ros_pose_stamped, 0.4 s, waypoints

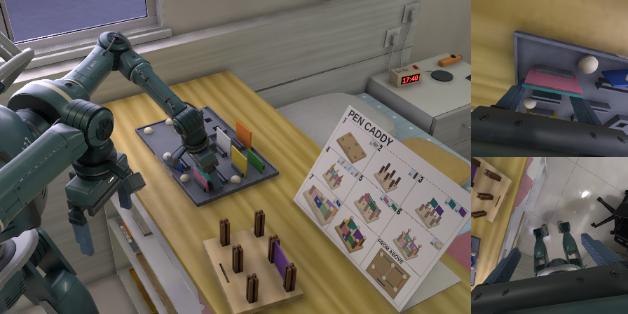R 352 -27 332, 0 0 -100, 0 -100 0, 110. L 306 488 35, 15 22 -96, -80 60 1, 78. Base. Camera 799 -563 980, -29 74 -60, 93 37 1
right_pose: {position: {x: 0.3516, y: -0.0273, z: 0.3318}, orientation: {x: -1.000, y: 0.000, z: 0.000, w: 0.000}}
right_gripper: {position: 0.1100}
left_pose: {position: {x: 0.3058, y: 0.4882, z: 0.0352}, orientation: {x: -0.441, y: 0.887, z: 0.066, w: 0.118}}
left_gripper: {position: 0.0778}
base: {forward: 0.0000, left: 0.0000, turn_left: 0.000}

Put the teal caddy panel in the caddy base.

left_pose: {position: {x: 0.3058, y: 0.4883, z: 0.0452}, orientation: {x: -0.442, y: 0.887, z: 0.066, w: 0.118}}
left_gripper: {position: 0.0673}
base: {forward: -0.0001, left: 0.0000, turn_left: 0.000}
